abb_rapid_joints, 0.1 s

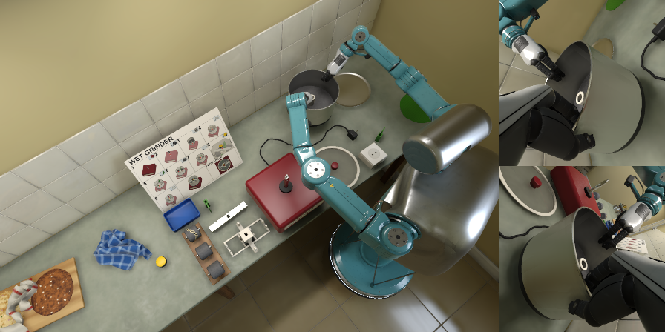R joints 78 42 -33 65 88 -90 -80, 633 -324 175, 34 -1 -94, 4 100 0, 0, tips 16 41 123, 20 53 125, 6 55 125. L joints 102 -4 -82 45 100 -57 -54, 642 -107 174, 34 -2 -94, 4 100 0, 0, tips 16 -41 123, 21 -53 125, 4 -55 125. Torso joints 231. Base. Camera 246 629 1289, 32 -31 -89, -79 -61 -7
T_ROB_R: MoveAbsJ [77.8,41.7,-33.2,65.5,87.6,-90.4,-80.3], vmax, fine, tool0;
T_ROB_R: g_MoveTo 0.0;
T_ROB_R: Set_thumb [15.9,41.2,123.4];
T_ROB_R: Set_index [20.4,53.3,124.7];
T_ROB_R: Set_middle [5.9,54.7,125.0];
T_ROB_L: MoveAbsJ [102.1,-4.1,-82.3,44.9,100.5,-57.2,-54.0], vmax, fine, tool0;
T_ROB_L: g_MoveTo 0.0;
T_ROB_L: Set_thumb [15.7,-41.4,123.5];
T_ROB_L: Set_index [21.2,-53.2,125.1];
T_ROB_L: Set_middle [3.6,-55.0,125.0];
Set_torso [231.0];
Set_base [0.0,0.0,0.0];

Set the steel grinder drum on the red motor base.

T_ROB_R: MoveAbsJ [78.4,41.6,-33.0,72.2,87.7,-91.4,-73.1], vmax, fine, tool0;
T_ROB_R: Set_thumb [19.5,72.9,105.7];
T_ROB_R: Set_index [19.5,31.4,112.8];
T_ROB_R: Set_middle [5.2,42.2,118.2];
T_ROB_L: MoveAbsJ [104.2,3.0,-81.8,55.4,99.8,-58.7,-48.9], vmax, fine, tool0;
T_ROB_L: Set_thumb [20.2,-73.0,106.0];
T_ROB_L: Set_index [19.2,-30.8,113.4];
T_ROB_L: Set_middle [4.9,-43.8,119.0];
Set_torso [231.9];
